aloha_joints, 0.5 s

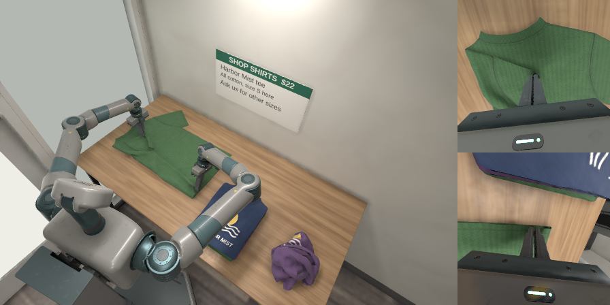R joints 88 24 -104 90 -72 80 -18, 555 -80 30, -33 6 -94, -93 16 34, 5. L joints 87 41 -97 59 -87 80 -82, 747 424 45, 0 0 -100, 98 -18 0, 2. Torso joints 718. Base. Camera -102 -517 1319, 58 24 -78, 42 -91 4
[1.518, 0.714, -1.702, 1.032, -1.523, 1.402, -1.436, 0.02, 1.540, 0.411, -1.813, 1.564, -1.264, 1.404, -0.310, 0.04, 0.718, 0.000, 0.000, 0.000]

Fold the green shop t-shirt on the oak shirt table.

[1.508, 0.707, -1.702, 1.019, -1.526, 1.391, -1.441, 0.00, 1.542, 0.407, -1.821, 1.556, -1.255, 1.403, -0.316, 0.05, 0.716, 0.000, 0.000, 0.000]
